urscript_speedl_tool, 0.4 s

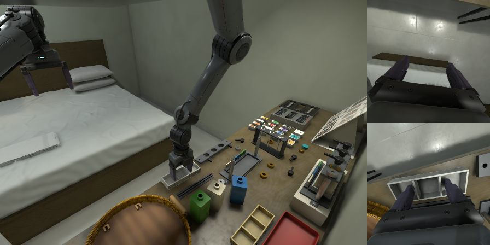R -16 597 566, 0 100 0, 81 0 59, 78. L -462 206 594, 0 100 0, -77 0 -64, 94. Base. Camera 1423, -1 51 86, 100 1 0

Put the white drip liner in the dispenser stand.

speedl(in_tool([0.000, 0.000, 0.011, 0.00, 0.00, 0.00]), a=5) # right
rq_move(151) # right
speedl(in_tool([0.000, 0.000, 0.000, 0.00, 0.00, 0.00]), a=5) # left
rq_move(0) # left
set_base([0.000, 0.000, 0.000])
